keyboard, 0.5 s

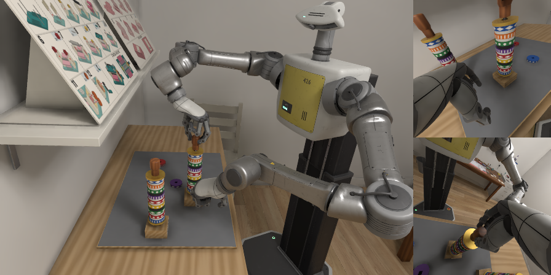R -18 428 878, 0 100 1, 93 1 -37, 22, tips 15 31 134, 26 70 135, 7 70 135, -11 44 66. L 38 604 751, 12 94 32, 97 -4 -24, 38, tips 13 -13 128, 16 -89 130, 7 -47 80, -11 -44 71. Base. Camera 1569, 2 44 90, 100 -5 0

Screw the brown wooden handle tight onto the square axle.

R> a1 e50 x14 thumb 0 0 1 middle 0 -1 0 ring 0 1 -5 L> w1
